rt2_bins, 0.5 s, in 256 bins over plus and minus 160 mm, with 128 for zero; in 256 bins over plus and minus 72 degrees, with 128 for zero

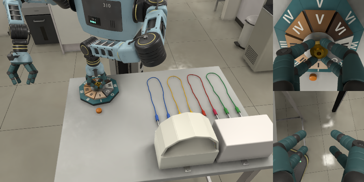R 442 -268 110, 52 21 -83, 36 -93 0, 45, tips 19 -31 131, 19 31 131, -19 31 131, -19 -31 131. L 281 22 47, 0 0 -100, -60 80 0, 8, tips 22 10 128, 19 -14 130, -19 -9 128, -19 13 130. Base. Camera 926 498 786, -65 -27 -71, -37 93 -1

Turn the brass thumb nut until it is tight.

0 128 128 128 128 128 128 184 128 131 128 128 125 128 128 125 128 128 131 128 128 128 129 128 128 132 186 127 140 131 128 112 132 128 110 133 128 143 133 128 128 128
